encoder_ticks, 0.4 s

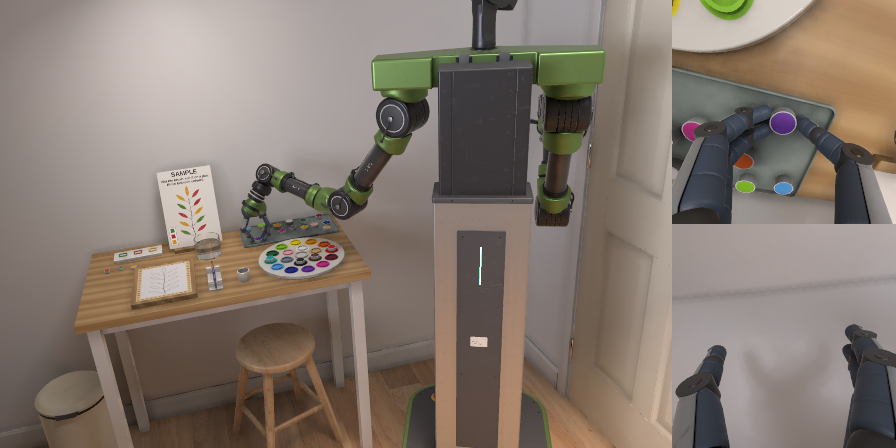R joints 0 15 138 0 -110 0, 618 -221 1156, 99 0 -13, 13 0 99, 126, tips 0 -75 146, 12 74 147, -12 74 147. L joints 65 30 73 -34 -82 -121, 278 788 824, 0 0 -100, -57 82 0, 28, tips 0 23 145, 12 -22 146, -12 -22 147. Torso joints 576. Base. Camera -1658 30 1746, 89 21 -40, 20 -98 -7
2050,2222,3618,2050,793,2049,126,0,-75,146,12,74,147,-12,74,147,2788,2385,2880,1661,1119,667,28,0,23,145,12,-22,146,-12,-22,147,576,0,0,2048

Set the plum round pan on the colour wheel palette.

2051,2221,3618,2050,793,2050,126,0,-75,146,12,74,147,-12,74,147,2788,2384,2878,1661,1123,669,9,0,16,144,12,-18,145,-12,-16,146,576,0,0,2048
